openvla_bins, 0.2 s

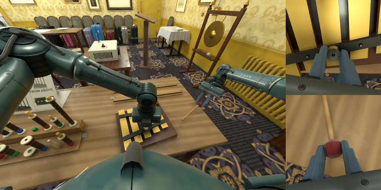R 339 50 564, -45 84 31, -61 -54 58, 28. L 14 149 449, 0 73 69, 100 2 -2, 22. Base. Camera 503, 0 -73 -69

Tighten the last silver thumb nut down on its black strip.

128 128 128 128 128 128 0 128 127 127 128 191 187 0 128 128 128
